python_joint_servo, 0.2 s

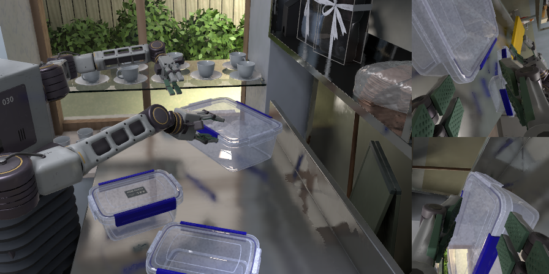R joints 88 -1 -90 81 -129 27 -50, 581 365 1055, 41 83 -37, -17 -33 -93, 55. L joints 103 133 -94 95 149 -82 9, 288 670 1055, 71 -61 -36, 28 -24 93, 56. Torso joints 283. Camera 1015 -645 1580, -37 81 -45, 91 41 0
right.servo_j([1.533, -0.009, -1.565, 1.406, -2.247, 0.476, -0.873])
right.gripper.move(0.055)
left.servo_j([1.800, 2.323, -1.649, 1.657, 2.599, -1.430, 0.164])
left.gripper.move(0.056)
torso.move(0.283)

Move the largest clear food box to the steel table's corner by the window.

finish()
